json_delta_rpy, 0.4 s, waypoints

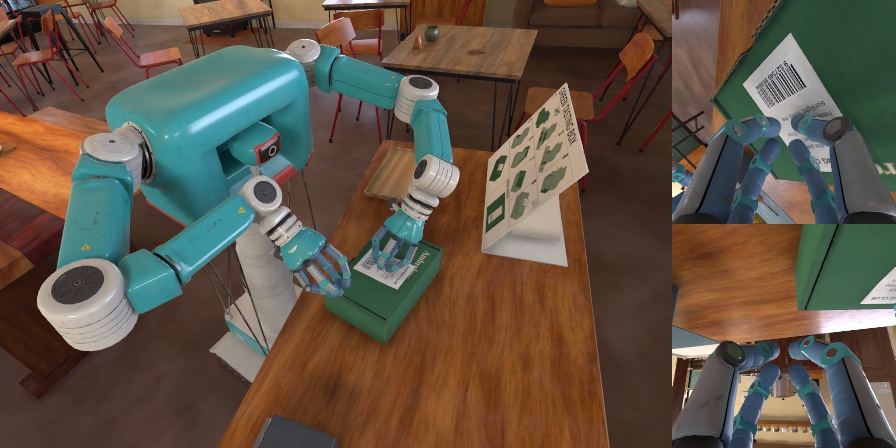R 467 -158 164, 72 6 -69, 47 70 54, 16, tips 0 -15 123, 15 0 123, 0 14 123, -15 0 123. L 474 -12 97, -22 -54 -82, -13 84 -52, 17, tips 0 18 125, 13 0 123, 0 -13 123, -14 0 123. Base. Camera 768 -484 719, -49 56 -67, 79 60 -8

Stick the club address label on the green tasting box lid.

{"right": {"position": {"x": 17.6, "y": -29.2, "z": 7.7}, "rotation": {"roll": 0.8, "pitch": 3.0, "yaw": 0.6}, "grip": 0.13, "thumb": {"thumb_x": 0.0, "thumb_y": -0.7, "thumb_z": -0.3}, "index": {"index_x": -0.3, "index_y": 0.0, "index_z": -0.1}, "middle": {"middle_x": 0.0, "middle_y": 0.3, "middle_z": 0.3}, "ring": {"ring_x": 0.1, "ring_y": 0.0, "ring_z": 0.3}}, "left": {"position": {"x": -3.4, "y": -1.1, "z": -9.7}, "rotation": {"roll": 0.0, "pitch": 0.5, "yaw": -0.1}, "grip": 0.17, "thumb": {"thumb_x": 0.0, "thumb_y": 4.2, "thumb_z": 1.2}, "index": {"index_x": -0.1, "index_y": 0.0, "index_z": 0.1}, "ring": {"ring_x": 0.3, "ring_y": 0.0, "ring_z": -0.1}}}
